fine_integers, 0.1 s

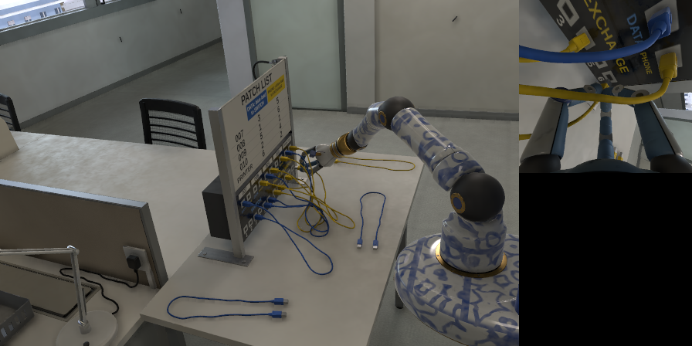R 658 -459 98, 85 -4 -52, 23 -87 44, 5, tips 0 -14 144, 2 1 140, -12 8 145. Base. Camera 69 1019 938, 41 -78 -47, -91 -41 -12
65815,-45926,9797,24413,6122,13543,483,0,-1418,14447,248,119,14001,-1200,780,14529,0,0,0

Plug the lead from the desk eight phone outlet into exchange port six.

66182,-45680,9652,24514,6104,13518,0,-100,-76,13709,-118,-136,13731,321,-899,13320,-2,-1,0
